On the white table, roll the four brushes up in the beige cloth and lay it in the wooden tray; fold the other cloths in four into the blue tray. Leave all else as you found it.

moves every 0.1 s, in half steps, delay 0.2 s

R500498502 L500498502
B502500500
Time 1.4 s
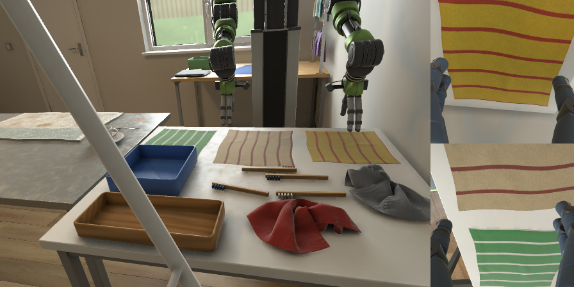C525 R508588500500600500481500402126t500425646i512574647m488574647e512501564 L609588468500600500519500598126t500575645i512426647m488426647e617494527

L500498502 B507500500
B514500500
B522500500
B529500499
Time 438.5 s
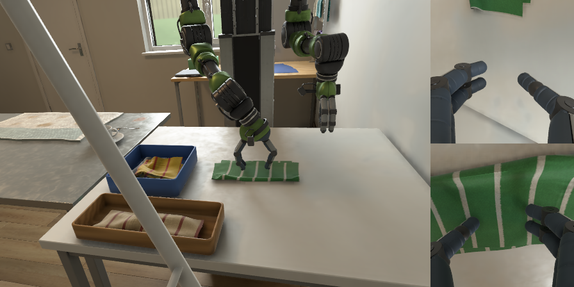C525 R525609435500600500402500519058t500462646i512537646m488537647e482518514 L581585446492590458517543589039t500529645i512473647m488472647e580522540

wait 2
R500502502
R500506502
R500508502
R500508502
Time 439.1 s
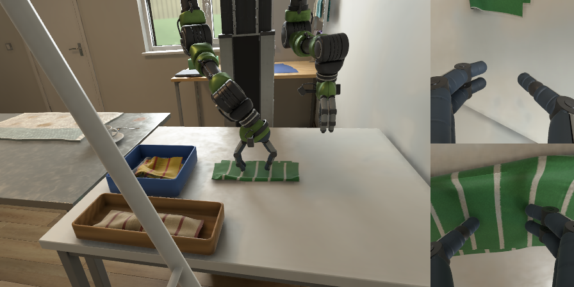C525 R525609435500600500402500519058t500462646i512537646m488537647e482518513 L581585446492590458517543589039t500529645i512473647m488472647e580522540

R500508502
R498510504
R498508504
hold
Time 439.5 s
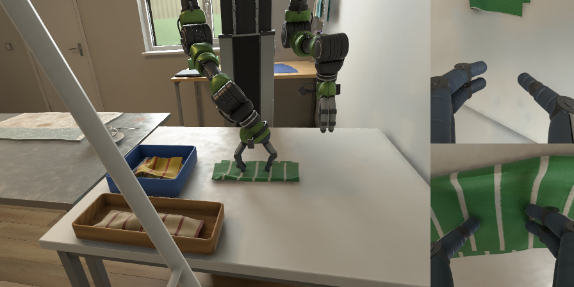C525 R525610435500600500402500519058t500462646i512537646m488537646e483518513 L581585446492590458517543589039t500529645i512473647m488472647e580522540

R498506502
Rt500504500i500496501m500496501
Rt500505500i500495500m500495500
hold
Rt500505500i500495500m500495500
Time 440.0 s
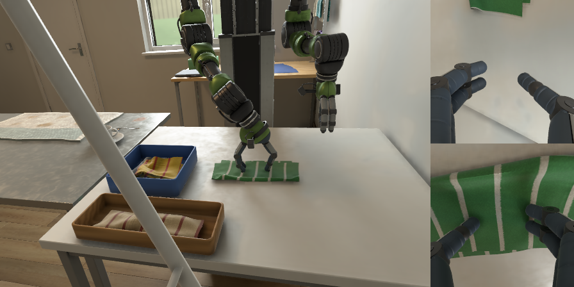C525 R525610435500600500402500519056t500463646i512536646m488536647e483518512 L581585446492590458517543589039t500529645i512473647m488472647e580522540

R499504506t500505500i500495500m500495500
Rt500505500
R497506506t500505500i500495500m500495500
Rt500505500m500495500
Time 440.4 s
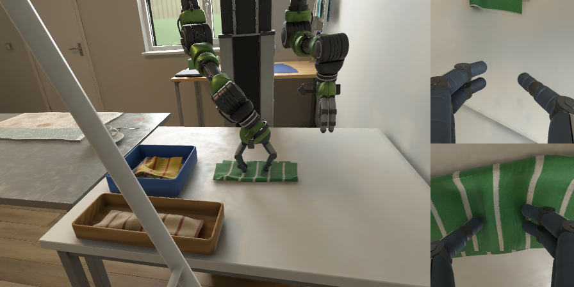C525 R525610435500600500402500519046t500468645i512531646m488531646e483518513 L581585446492590458517543589039t500529645i512473647m488472647e580522540

Rt500505500i500496500
Rt500505500i500496500m500496500
Rt500505500i500496500m500496500
Rt500505500i500496500m500496500
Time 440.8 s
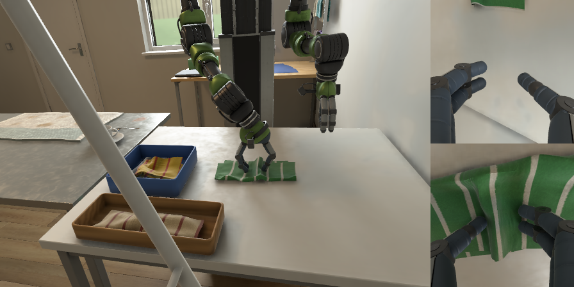C525 R525610435500600500402500519037t500473645i512527646m488527646e483518513 L581585446492590458517543589039t500529645i512473647m488472647e580522540

Rt500505500i500496500m500496500
Rt500504500i500496500m500496500
R497508506t500504500i500496500m500496500
Rt500504500i500496500m500496500
